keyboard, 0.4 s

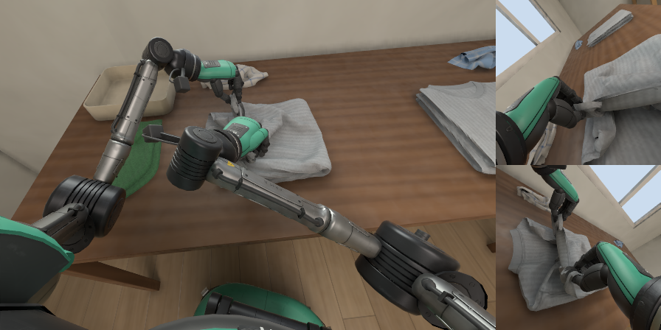R -22 358 301, 12 96 25, 42 -27 87, 1, tips 14 34 124, 20 51 126, 2 50 126, -12 47 121, -28 48 109. L -47 356 492, 29 95 13, -88 32 -36, 1, tips 14 -32 124, 20 -49 125, 2 -48 126, -12 -47 122, -28 -49 110. Base. Head 15 45. Camera 1250, -3 81 59, 100 4 0

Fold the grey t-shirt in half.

R> a11 f28 s1 e1 x1 L> a11 f28 s1 i1 e1 l3 x1
